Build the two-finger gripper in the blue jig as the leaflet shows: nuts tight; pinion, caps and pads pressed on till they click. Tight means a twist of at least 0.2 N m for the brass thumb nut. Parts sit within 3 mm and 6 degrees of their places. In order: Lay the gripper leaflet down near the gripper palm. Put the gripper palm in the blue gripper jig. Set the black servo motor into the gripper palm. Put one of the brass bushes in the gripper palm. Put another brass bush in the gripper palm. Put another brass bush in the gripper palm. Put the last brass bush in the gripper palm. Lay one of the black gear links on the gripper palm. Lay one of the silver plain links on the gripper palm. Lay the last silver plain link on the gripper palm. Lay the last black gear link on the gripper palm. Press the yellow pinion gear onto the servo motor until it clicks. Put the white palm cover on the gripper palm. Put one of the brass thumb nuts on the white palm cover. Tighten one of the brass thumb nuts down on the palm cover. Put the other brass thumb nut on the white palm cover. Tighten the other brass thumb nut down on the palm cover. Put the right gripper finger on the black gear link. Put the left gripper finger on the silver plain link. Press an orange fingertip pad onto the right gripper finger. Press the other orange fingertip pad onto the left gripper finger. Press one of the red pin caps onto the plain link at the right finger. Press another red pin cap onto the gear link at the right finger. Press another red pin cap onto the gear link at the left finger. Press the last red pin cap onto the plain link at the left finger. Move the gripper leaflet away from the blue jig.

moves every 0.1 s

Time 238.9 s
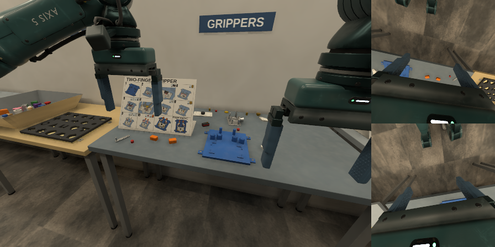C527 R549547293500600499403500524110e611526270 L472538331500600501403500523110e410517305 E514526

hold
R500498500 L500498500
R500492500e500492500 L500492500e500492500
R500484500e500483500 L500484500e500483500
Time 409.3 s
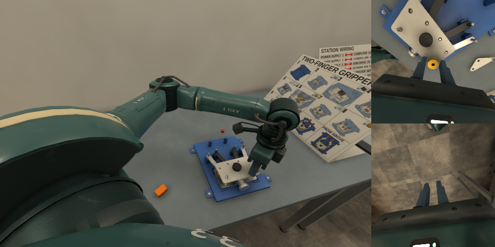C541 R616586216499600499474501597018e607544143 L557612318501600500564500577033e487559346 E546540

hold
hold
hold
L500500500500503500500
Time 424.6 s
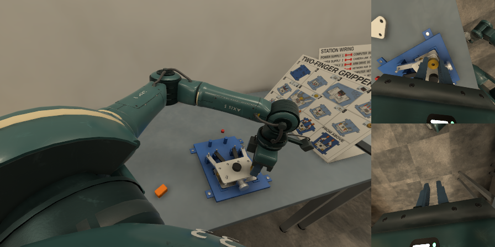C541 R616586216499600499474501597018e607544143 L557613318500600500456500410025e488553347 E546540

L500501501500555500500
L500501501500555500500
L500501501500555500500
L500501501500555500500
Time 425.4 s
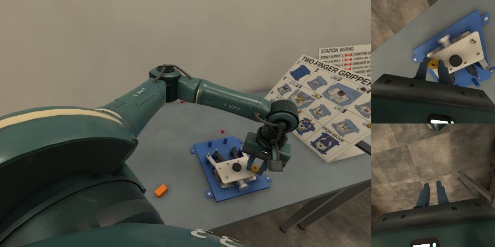C541 R616586216499600499474501597018e607544143 L557613318501600500418501557025e488552347 E546540

L500501501500553500500
L500501500500546500500
L500501500500538500500
L500501500500532500500
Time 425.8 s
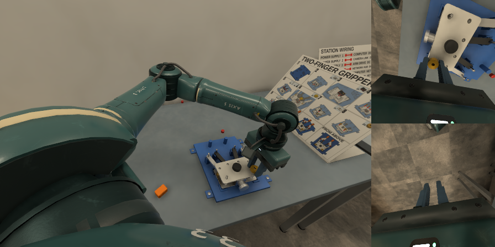C541 R616586216499600499474501597018e607544143 L557613318501600500472500596026e488550347 E546540

L500501500500529500500
L500500500500523500500
L500500500500516500500
L500500500500509500500
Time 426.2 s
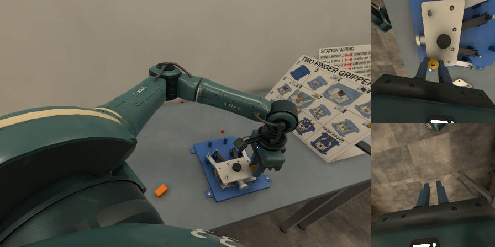C541 R616586216499600499474501597018e607544143 L557613318501600500505500600025e488550347 E546540

hold
L500500501500502500500
hold
hold
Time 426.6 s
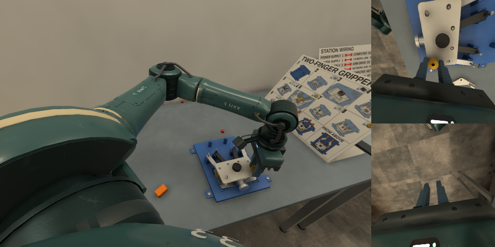C541 R616586216499600499474501597018e607544143 L557613318501600500508500600025e488550347 E546540

L500500501500500500490
hold
L500500501500501500500
L500501500500507500500
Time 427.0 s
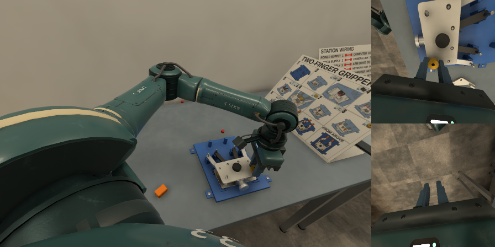C541 R616586216499600499474501597018e607544143 L557613318501600500509500600024e488550347 E546540

L500501500500513500500
L500502500500511500500
hold
hold
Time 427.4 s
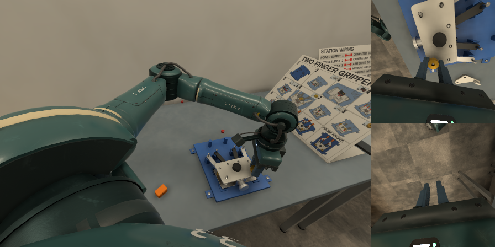C541 R616586216499600499474501597018e607544143 L557613318501600500520500598024e488550347 E546540

L500500500500500500500
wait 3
R499493507 L500500500500500500514
R497486516 L500499500500500500507
R494476528 L500494500
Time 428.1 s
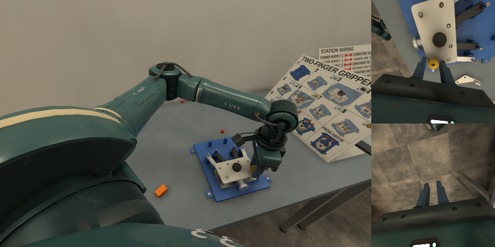C541 R615583219499600499474501597018e609543146 L557613318501600500520500598035e488550347 E546540

R492468537 L501487500
R490463542 L501477500
R490462543 L500471500
R490463542e513476548 L500474500
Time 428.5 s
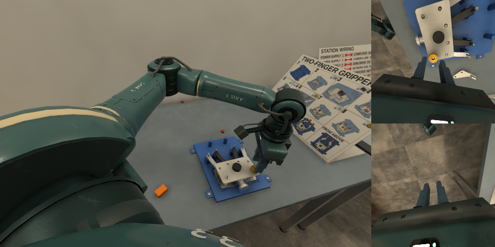C541 R612571233499600499474501597018e619538166 L557606318501600500520500598031e487546347 E546540

R490465540e506467541 L500482500
R492473530e500468529 L500491500
R496483519e498478516
R499493509e498489506
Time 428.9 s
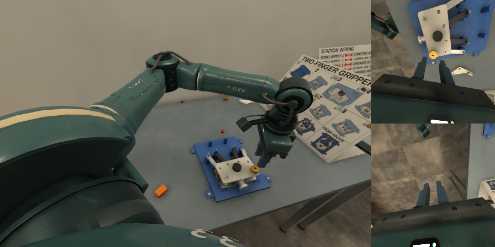C541 R609558248500600498474501597018e620526180 L557600318501600500520500598031e488544347 E546540

R500498503
hold
hold
hold
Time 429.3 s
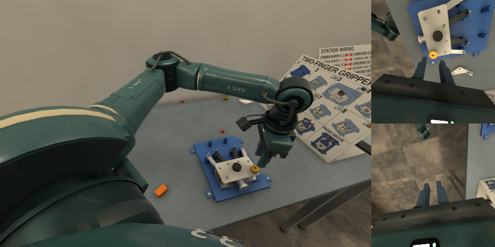C541 R608556249499600499474501597018e620525180 L557599318501600500520500598031e487544347 E546540

L500500500 B500499503
B501496507
B502493513
B504490518
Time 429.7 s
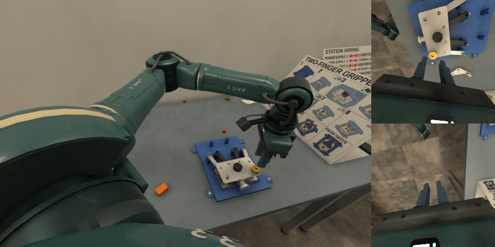C541 R609556249499600499474501597018e619525180 L557599318501600500520500598031e488544348 E546540

B505487524
B505485528
B506482533
B507479538
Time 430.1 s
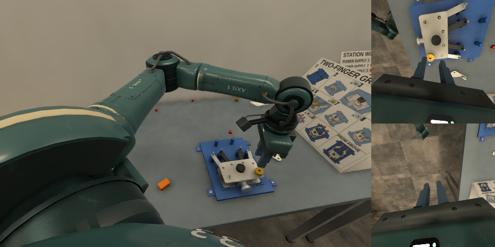C541 R609556249499600499474501597018e618525179 L557599318501600500520500598031e488544348 E546540

B508477543
B509476547
B510474551
B511471555
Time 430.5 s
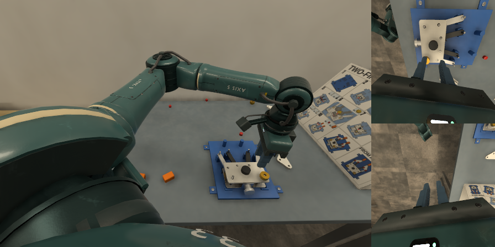C541 R609556249499600499474501597018e617525178 L557599318501600500520500598031e489544348 E546540

B511469558
B512467561
B512466564
B513465567
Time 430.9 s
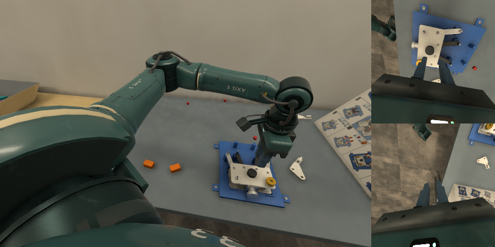C541 R609556249499600499474501597018e620525180 L557599318501600500520500598031e487544347 E546540

B514463570
B515462572
B515461574
B515461574
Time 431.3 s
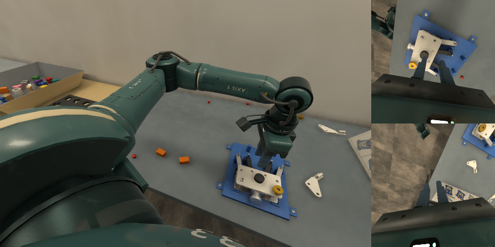C541 R609556249499600499474501597018e616525178 L557599318501600500520500598031e489544349 E546540

B515461575
B515461575
B515460575
B515461574
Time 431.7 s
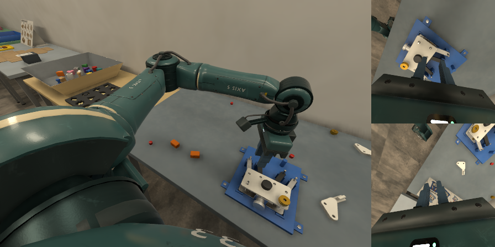C541 R609556249499600499474501597018e616525178 L557599318501600500520500598031e489544349 E546540

B515461574
B515462572
B514463570
B514464569
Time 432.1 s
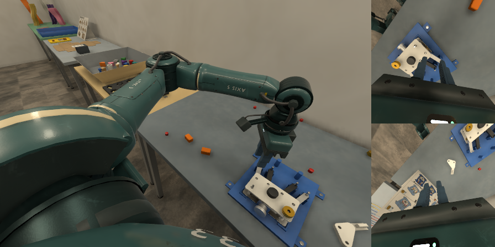C541 R609556249499600499474501597018e617525178 L557599318501600500520500598031e489544349 E546540

B513465567
B513466564
B512468561
B511470557
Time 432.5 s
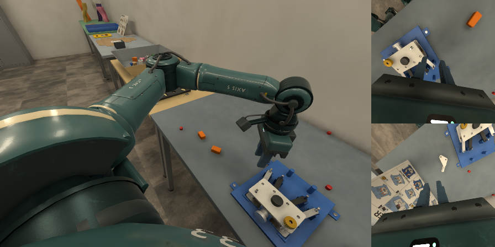C541 R608556249499600499474501597018e617525178 L557599318501600500520500598031e488544348 E546540

B510471554
B510473550
B509476546
B508478541
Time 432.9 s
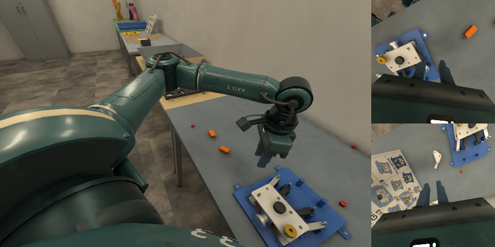C541 R608556249499600499474501597018e618525179 L557600318501600500520500598031e488544348 E546540

R499500500 B506481537
B506483532
B505486527
B504488522
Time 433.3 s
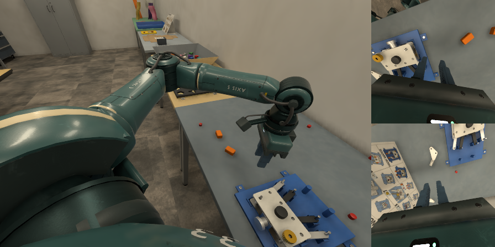C541 R608556249499600499474501597018e619525179 L557600318501600500520500598031e488544348 E546540

B503491517
B502494511
B501497506
hold
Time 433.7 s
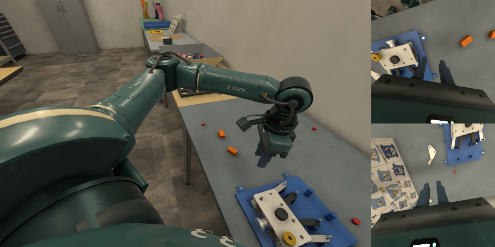C541 R608556249499600499474501597018e619525180 L557599318501600500520500598031e487544347 E546540

hold
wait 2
E493500
E472500
E441500
